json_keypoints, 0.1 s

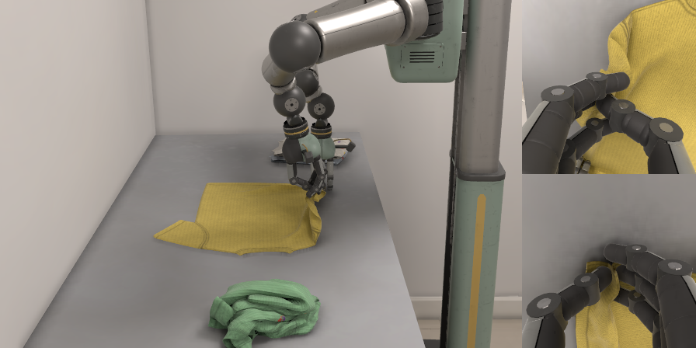R 296 -111 19, -1 2 -100, -8 100 3, 2, tips 0 -6 142, 23 5 144, 0 13 146, -23 6 145. L 309 197 122, -20 -8 -98, 95 22 -21, 0, tips 0 -2 140, 23 8 141, 0 -16 149, -23 8 140. Base. Camera 200 1886 763, 13 -93 -33, -99 -13 -3
{"right": {"points": [296.9, -114.4, 138.5, 296.4, -122.2, 18.3, 294.7, -100.8, 18.8], "thumb": [0.0, -5.7, 142.4], "index": [23.0, 5.1, 144.4], "middle": [0.0, 13.5, 146.4], "ring": [-23.0, 6.5, 144.5]}, "left": {"points": [332.8, 206.6, 239.5, 318.5, 198.8, 120.2, 299.4, 194.4, 124.4], "thumb": [0.0, -2.5, 140.0], "index": [23.0, 7.8, 140.5], "middle": [0.0, -15.9, 149.0], "ring": [-23.0, 7.8, 140.1]}, "base": [0.0, 0.0, 0.000]}

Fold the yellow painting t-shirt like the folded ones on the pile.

{"right": {"points": [300.7, -113.8, 142.0, 297.2, -122.4, 21.9, 295.6, -102.4, 22.2], "thumb": [0.0, 1.0, 139.3], "index": [23.0, 4.5, 144.4], "middle": [0.0, 4.4, 144.3], "ring": [-23.0, 4.9, 144.0]}, "left": {"points": [333.0, 206.7, 239.6, 318.6, 198.9, 120.3, 299.6, 194.5, 124.6], "thumb": [0.0, -16.5, 130.1], "index": [23.0, 7.6, 140.5], "middle": [0.0, 9.0, 139.0], "ring": [-23.0, 7.1, 139.9]}, "base": [0.2, 0.0, 0.000]}
